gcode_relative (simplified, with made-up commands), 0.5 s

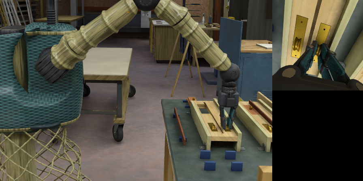R 827 -384 87, 1 0 -100, 99 -14 1, 13. Base. Camera 228 -1883 619, 12 96 -24, 99 -12 2

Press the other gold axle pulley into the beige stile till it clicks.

G91 G1 X-0.4 Y0.5 Z-12.7 A0.0 B0.0 C0.0 S0.3
